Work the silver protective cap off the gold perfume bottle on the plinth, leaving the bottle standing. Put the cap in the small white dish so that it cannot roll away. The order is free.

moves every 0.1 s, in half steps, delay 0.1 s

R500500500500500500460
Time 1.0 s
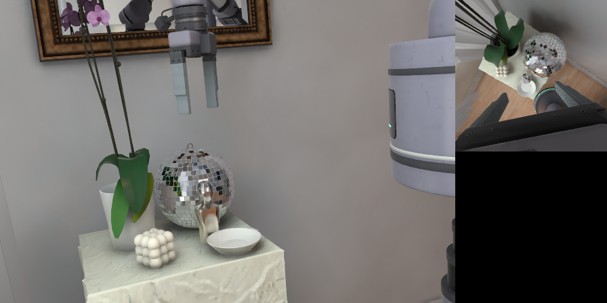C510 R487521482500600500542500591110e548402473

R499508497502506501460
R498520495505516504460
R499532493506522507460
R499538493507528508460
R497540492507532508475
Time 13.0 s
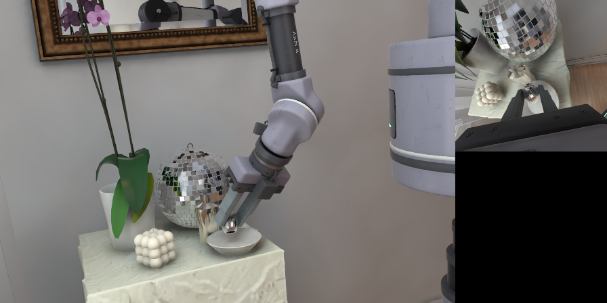C510 R496577468449577539580525555034e530444443

R503496493533488510500
R503496493533488509500
R503498493533488509500
R503500493533488510500
R501504494533488510500
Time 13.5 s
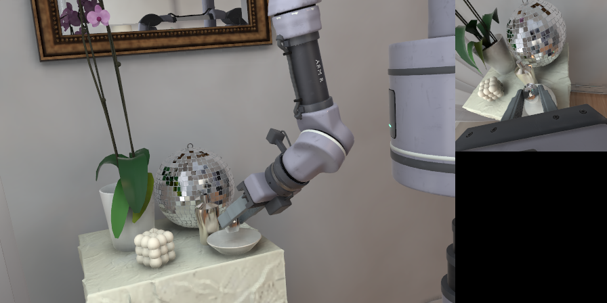C510 R497576467438557554571512570034e534456429

R501508494532488508500
R502514495524490506500
R502518496513494506500
R499512497505498502500
hold
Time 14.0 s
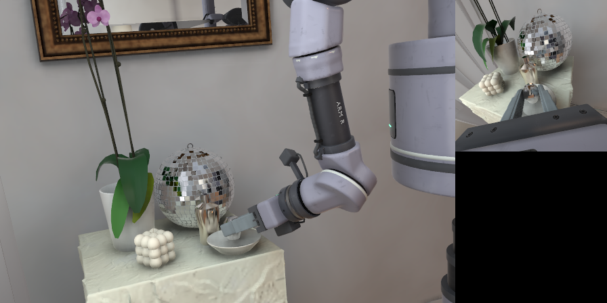C510 R498579466430541559565500576034e538471422

hold
hold
R500508500
R498516499
R498516499
R498512499
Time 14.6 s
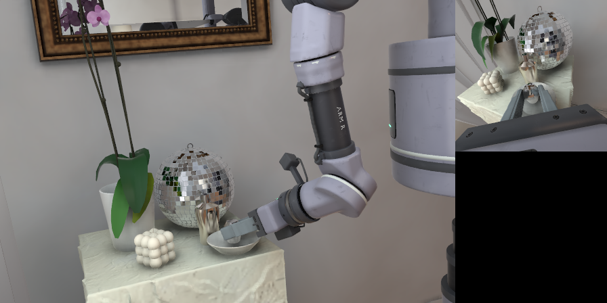C510 R497581465430541559565500576034e539474422

hold
hold
R500500500500500500512
hold
hold
hold
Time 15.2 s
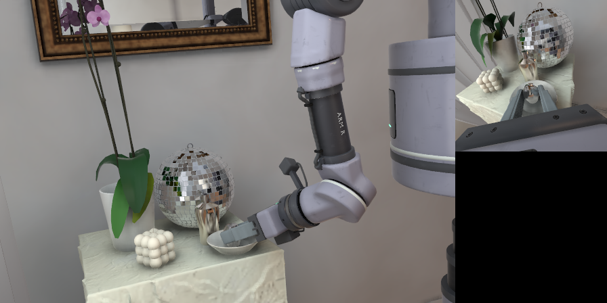C510 R497582465430541559565500576034e539475422

hold
hold
R501498498
R506478496
R510456492
R518434484
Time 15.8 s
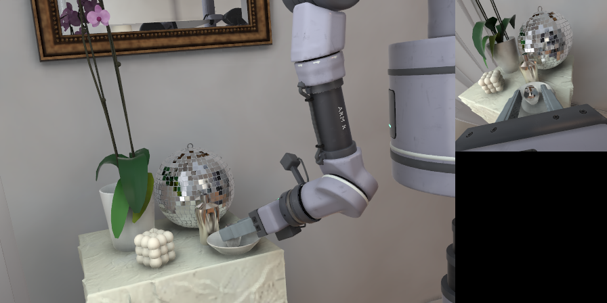C510 R498579465430541559565500576046e539473421

R523420478
R529414474
R532416473
R529428474
R525442478
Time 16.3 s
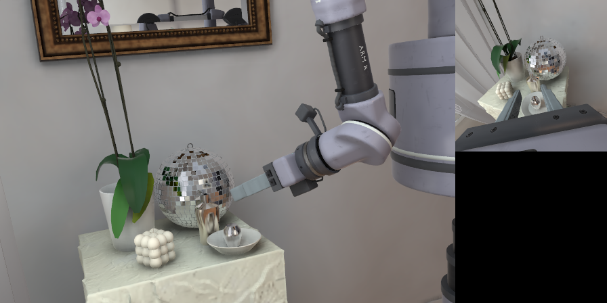C510 R506557458430541558564500577046e543452412

R514466489
hold
R500500500
hold
hold
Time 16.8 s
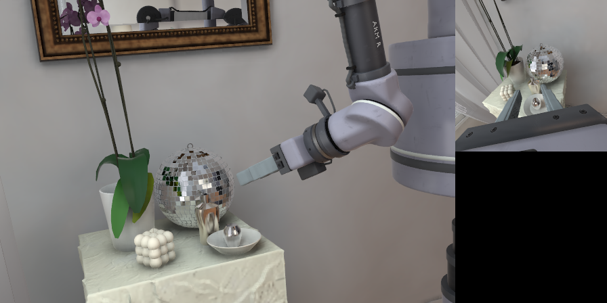C510 R509551456430541559565500576046e547445408

hold
hold
hold
hold
hold
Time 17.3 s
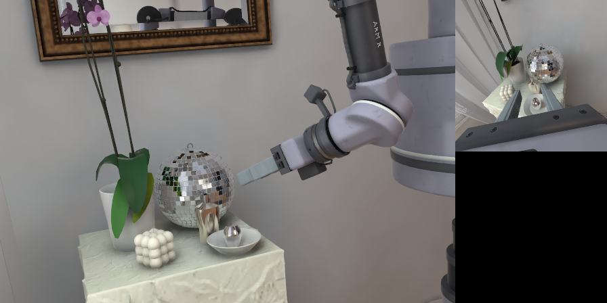C510 R509551456430541559565500576046e547445408

hold
hold
hold
hold
hold
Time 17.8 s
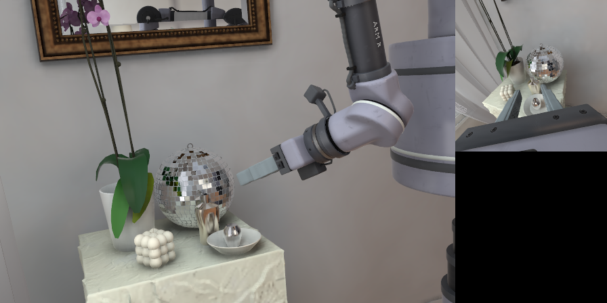C510 R509551456430541559565500576046e547445408

done
